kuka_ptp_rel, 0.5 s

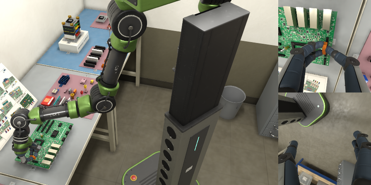R joints 35 19 32 -4 -109 -6, 293 -377 800, -26 18 -95, 83 -46 -31, 126, tips 0 -75 146, 12 74 147, -12 74 147. L joints 68 11 77 -28 -74 -114, 226 666 936, 10 -12 -99, -63 76 -16, 2, tips 0 9 144, 12 -10 146, -12 -10 146. Torso joints 835. Base. Camera -585 657 2000, 58 -43 -70, -58 -81 2

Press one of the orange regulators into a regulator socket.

R: PTP_REL {A1 -0.01, A2 -0.12, A3 0.23, A4 0.00, A5 -0.10, A6 0.00}
L: PTP_REL {A1 0.08, A2 0.11, A3 -0.89, A4 -0.09, A5 0.72, A6 0.33}
L: GRIP(0.0)
